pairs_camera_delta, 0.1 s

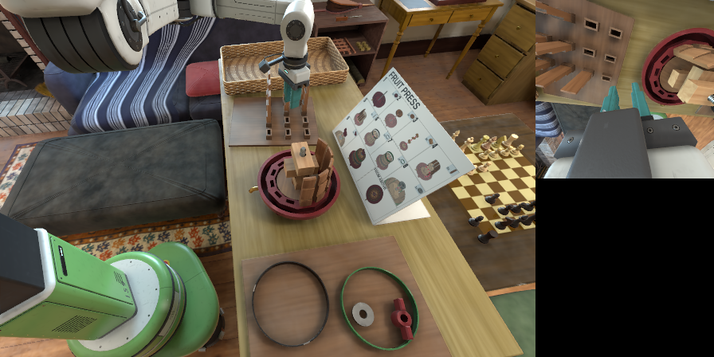R 76 -248 768, 2 57 82, 46 72 -51, 26. Base. Camera 705, -1 -57 -82

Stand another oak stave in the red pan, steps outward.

position x=-22 y=-28 z=+22 rotation rx=-0.3 ry=-11.0 rz=-15.7 | base forward=+0 left=+0 turn_left=+0.0
